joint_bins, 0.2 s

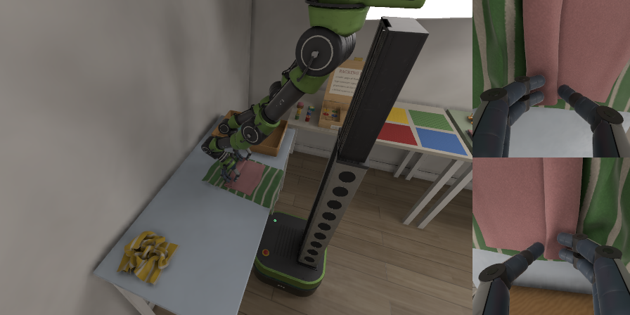R joints -15 22 38 13 -109 14, 403 -101 841, -20 0 -98, 98 0 -20, 17, tips 0 -18 145, 12 16 147, -12 17 147. L joints -17 24 34 14 -108 15, 407 89 841, -20 0 -98, -98 0 20, 16, tips 0 17 146, 12 -16 147, -12 -16 146. Torso joints 844. Base. Camera 74 888 1760, 27 -70 -66, -93 -36 0

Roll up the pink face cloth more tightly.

129 133 120 128 129 127 16 128 131 128 128 125 128 128 125 128 129 140 105 128 134 125 15 128 125 128 128 131 128 128 131 128 128 128 128 128
